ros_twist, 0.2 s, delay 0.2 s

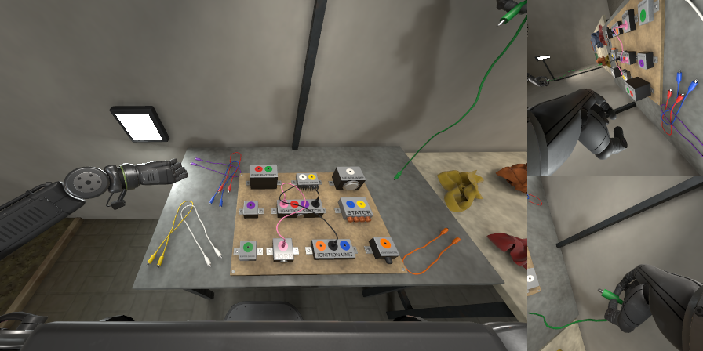R 530 -425 568, 19 -40 -89, 92 39 2, 0, tips 15 31 90, 16 49 91, 5 37 53, -9 36 47, -18 35 43. L 489 261 218, 86 -13 -50, 15 99 1, 7, tips 15 -25 90, 15 -54 92, 5 -37 62, -8 -34 56, -18 -33 50. Base. Head 0 50. Camera 130 0 620, 64 0 -77, 0 -100 0

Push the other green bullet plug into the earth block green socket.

right_twist: {linear: {x: -0.005, y: 0.060, z: 0.022}, angular: {x: -0.21, y: -0.19, z: 0.67}}
right_gripper: {position: 0.000}
right_thumb: {thumb_x: 0.000, thumb_y: 0.000, thumb_z: 0.000}
right_index: {index_x: 0.000, index_y: 0.000, index_z: 0.000}
right_middle: {middle_x: 0.000, middle_y: 0.000, middle_z: 0.000}
right_ring: {ring_x: 0.000, ring_y: 0.000, ring_z: 0.000}
right_little: {little_x: 0.000, little_y: 0.000, little_z: 0.000}
left_twist: {linear: {x: 0.000, y: 0.000, z: 0.000}, angular: {x: 0.00, y: 0.00, z: 0.00}}
left_gripper: {position: 0.007}
left_thumb: {thumb_x: 0.000, thumb_y: 0.000, thumb_z: 0.000}
left_index: {index_x: 0.000, index_y: 0.000, index_z: 0.000}
left_middle: {middle_x: 0.000, middle_y: 0.000, middle_z: 0.000}
left_ring: {ring_x: 0.000, ring_y: 0.000, ring_z: 0.000}
left_little: {little_x: 0.000, little_y: 0.000, little_z: 0.000}
cmd_vel: {linear: {x: 0.000, y: 0.000}, angular: {z: 0.00}}
head: {pan: 0.00, tilt: 0.00}
